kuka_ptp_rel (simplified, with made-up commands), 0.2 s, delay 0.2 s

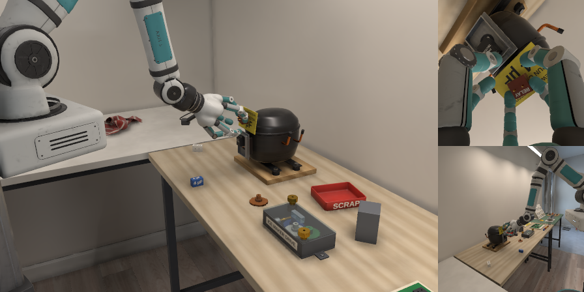R joints -7 40 127 26 -44 7, 652 -2 174, 81 -20 -54, 45 -36 81, 52, tips 0 -32 146, 30 -10 146, 21 27 146, -22 28 146, -29 -10 146. Torso joints 831. Base. Camera -208 -804 550, 65 67 -36, 71 -71 -3

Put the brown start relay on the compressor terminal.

PTP_REL {A1 -1.78, A2 2.63, A3 0.05, A4 2.80, A5 -1.81, A6 -2.77}
GRIP(50.2)
